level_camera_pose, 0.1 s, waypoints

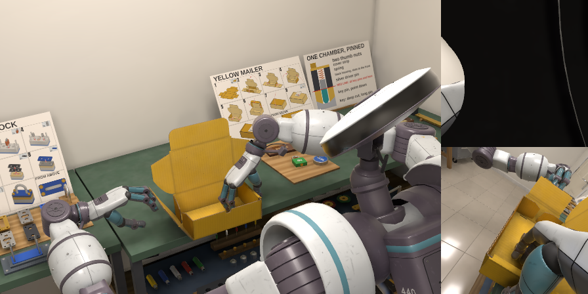R 27 942 1460, 10 99 3, -90 10 -43, 56, tips 21 20 153, 30 96 155, 6 97 154. L -267 882 1336, 69 64 32, -58 76 -28, 40, tips 21 -28 153, 30 -88 155, 6 -88 155. Base. Camera 1849, -2 45 89, 100 5 0
R507735615510599503410510457056t500500500i500500500m500500500 L433721584569564532442576472040t500500500i500500500m500500500 B500500500

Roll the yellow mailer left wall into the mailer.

R507737615511599504411512457059i500506500m501500500 L437717586570565532442576472040 B500500499
